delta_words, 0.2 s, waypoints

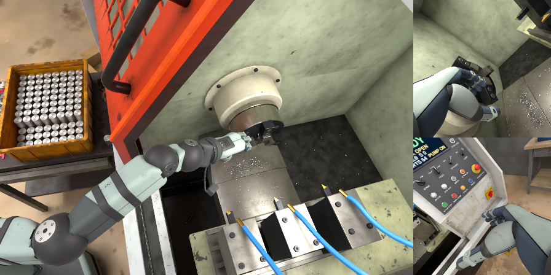R -354 462 -285, 59 43 69, 60 34 -72, 81, tips 13 -10 103, 18 89 104, 3 90 105, -11 90 102. L 134 670 311, 28 94 20, -82 34 -46, 44, tips 13 -11 104, 18 -68 105, 3 -68 105, -10 -68 102. Camera 1689, 7 88 47, 100 -8 0

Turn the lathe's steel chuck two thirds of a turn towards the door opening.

R near 1 tipaway 0 L right 1 down 13 away 2 cw 1t499500500m500499500r500500500
